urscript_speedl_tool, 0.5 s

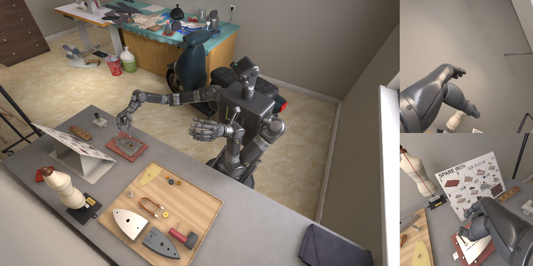R -429 885 826, 11 68 -72, -99 0 -15, 14, tips 15 26 124, 16 67 125, 7 43 73, -10 41 65, -22 39 59. L -5 580 583, -97 -16 17, 7 49 87, 96, tips 15 12 123, 21 -106 124, 4 -106 125, -13 -107 122, -28 -104 102. Base. Camera 1088, 2 74 67, 100 -3 0

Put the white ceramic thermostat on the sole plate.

speedl(in_tool([0.000, 0.000, -0.001, 0.00, 0.00, 0.00]), a=5) # right
rq_move(219) # right
set_thumb([0.000, 0.000, 0.000]) # right
set_index([0.000, 0.000, 0.000]) # right
set_middle([0.000, 0.000, 0.000]) # right
set_ring([0.000, 0.000, 0.000]) # right
set_little([0.000, 0.000, 0.000]) # right
speedl(in_tool([0.001, 0.001, 0.000, 0.00, 0.00, 0.00]), a=5) # left
rq_move(0) # left
set_thumb([0.000, 0.000, 0.000]) # left
set_index([0.000, 0.000, 0.000]) # left
set_middle([0.000, 0.000, 0.000]) # left
set_ring([0.000, 0.000, 0.000]) # left
set_little([0.000, 0.000, 0.000]) # left
set_base([0.000, 0.000, 0.080])
